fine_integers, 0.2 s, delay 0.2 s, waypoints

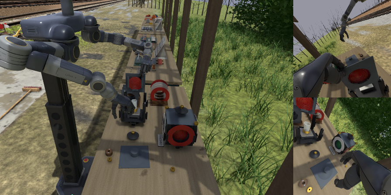R 365 -318 301, 0 -1 -100, 87 50 0, 58, tips 15 10 124, 24 83 125, 6 83 125, -10 40 66, -21 39 59. L 438 144 331, -18 -33 -93, -9 94 -32, 0, tips 15 -43 123, 24 -53 126, 6 -64 126, -10 -43 56, -22 -41 51. Base. Camera 480 -1100 841, 0 87 -48, 100 2 5
36462,-31775,30092,15760,27145,-111,5775,1468,1027,12424,2404,8297,12543,619,8306,12510,-1001,4042,6583,-2127,3888,5932,43806,14440,33139,835,-29109,4895,40,1536,-4303,12268,2380,-5306,12581,610,-6382,12638,-1025,-4261,5556,-2181,-4147,5081,0,0,0

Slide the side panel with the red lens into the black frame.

36438,-31789,30095,15759,27143,-115,5721,1475,1127,12429,2402,8314,12544,616,8312,12507,-1002,4016,6549,-2096,3887,5945,43820,14415,32690,812,-29214,4774,0,2239,-8832,9047,1509,-2121,10584,418,-3004,10240,-1064,-4214,5603,-2137,-4145,5083,31,0,0
